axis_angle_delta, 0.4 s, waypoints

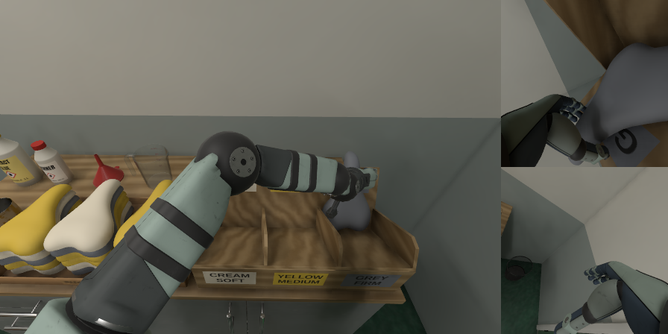R 446 -413 1340, 1 -1 -100, 91 -42 1, 81, tips 13 -10 103, 18 89 104, 3 90 105, -11 90 102. L 696 -56 1084, 79 31 -53, -35 94 2, 63, tips 13 -1 104, 18 -77 105, 3 -77 105, -11 -78 102. Base. Head 23 41. Camera 133 31 1548, 69 29 -66, 39 -92 0

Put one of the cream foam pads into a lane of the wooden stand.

right position: 0.0 0.0 0.0
left position: -1.3 -0.4 1.3; gripper: 7.0; thumb: 0.0 0.4 0.0; index: 0.0 -0.4 0.0; middle: 0.0 -0.4 0.0; ring: 0.0 -0.4 0.0
base: 0.0 0.0 0.0
